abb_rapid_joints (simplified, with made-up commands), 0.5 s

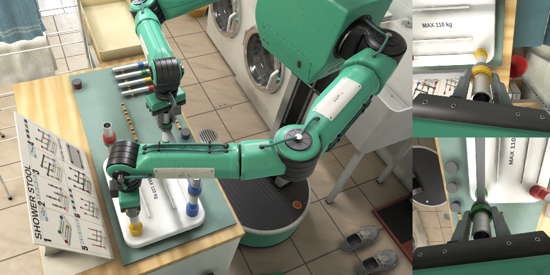R joints 66 25 -73 102 -111 100 164, 545 -55 1039, 0 0 -100, 100 -3 0, 37. L joints 84 18 -93 53 88 -83 -168, 770 153 1038, 0 0 -100, 41 91 0, 37. Torso joints 779. Base. Camera 921 592 1906, -41 -48 -78, -82 56 8
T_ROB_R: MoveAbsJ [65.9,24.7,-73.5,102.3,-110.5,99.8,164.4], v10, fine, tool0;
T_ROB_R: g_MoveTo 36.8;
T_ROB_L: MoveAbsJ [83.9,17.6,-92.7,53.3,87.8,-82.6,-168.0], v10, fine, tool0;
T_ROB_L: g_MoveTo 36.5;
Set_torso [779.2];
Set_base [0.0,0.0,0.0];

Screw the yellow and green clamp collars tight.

T_ROB_R: MoveAbsJ [68.7,25.3,-76.9,102.2,-108.3,97.3,130.9], v30, fine, tool0;
T_ROB_R: g_MoveTo 47.8;
T_ROB_L: MoveAbsJ [83.9,17.5,-92.8,52.9,88.0,-82.7,-133.5], v10, fine, tool0;
T_ROB_L: g_MoveTo 47.5;
Set_base [-0.1,0.0,0.0];
